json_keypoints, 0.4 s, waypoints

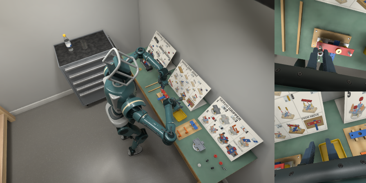R 469 -254 143, 70 -1 -72, -2 -100 -1, 30. L 435 -1 143, 1 0 -100, -1 -100 0, 15. Base. Camera -142 -837 1427, 21 56 -80, 90 -43 -6
{"right": {"points": [384.8, -252.9, 228.7, 469.0, -228.8, 142.9, 468.2, -278.4, 142.5]}, "left": {"points": [433.7, -1.1, 263.1, 434.5, -18.6, 143.1, 434.8, 16.1, 143.1]}, "base": [0.0, 0.0, 0.000]}

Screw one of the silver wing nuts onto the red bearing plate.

{"left": {"points": [433.8, -1.0, 252.3, 434.6, -11.2, 132.3, 434.8, 8.8, 132.3]}, "base": [-0.2, -0.1, 0.000]}
